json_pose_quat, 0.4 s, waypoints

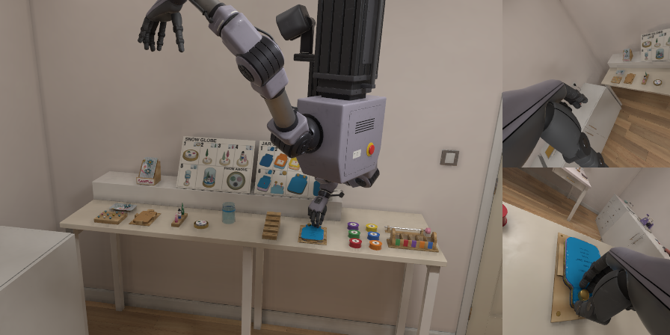R 342 -453 893, 1 -1 -100, -5 100 -1, 22, tips 15 28 124, 22 65 126, 5 65 125, -11 40 66, -27 38 59. L 293 483 1753, 0 0 -100, -100 0 0, 96, tips 15 12 123, 26 -105 124, 5 -106 125, -16 -106 122, -40 -102 103. Base. Camera -720 1244 1783, 64 -71 -29, -74 -67 2
{"right": {"position": [0.342, -0.453, 0.893], "rotation": [0.004, -0.027, 1.000, -0.005], "gripper": 0.022, "thumb": [0.015, 0.028, 0.124], "index": [0.022, 0.065, 0.126], "middle": [0.005, 0.065, 0.125], "ring": [-0.011, 0.040, 0.066], "little": [-0.027, 0.038, 0.059]}, "left": {"position": [0.293, 0.483, 1.753], "rotation": [0.000, -0.707, 0.707, 0.001], "gripper": 0.096, "thumb": [0.015, 0.012, 0.123], "index": [0.026, -0.105, 0.124], "middle": [0.005, -0.106, 0.125], "ring": [-0.016, -0.106, 0.122], "little": [-0.040, -0.102, 0.103]}, "base": [0.000, 0.000, 0.000]}

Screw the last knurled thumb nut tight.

{"right": {"position": [0.343, -0.452, 0.893], "rotation": [-0.002, -0.301, 0.954, -0.004], "gripper": 0.010, "thumb": [0.016, 0.038, 0.122], "index": [0.022, 0.059, 0.124], "middle": [0.005, 0.061, 0.123], "ring": [-0.011, 0.040, 0.064], "little": [-0.027, 0.038, 0.057]}, "left": {"position": [0.293, 0.484, 1.753], "rotation": [0.000, -0.707, 0.707, 0.000]}}
